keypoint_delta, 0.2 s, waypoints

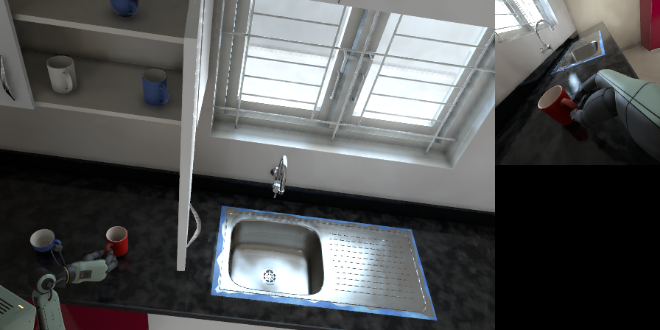R -358 1436 933, 11 50 86, 99 6 -16, 5, tips 19 46 148, 33 68 150, 8 74 148, -13 48 73. Camera 1509, 9 69 72, 99 -13 0

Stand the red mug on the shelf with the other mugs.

R500480499505498500495498501t505535482i494480490m499484492r500501497
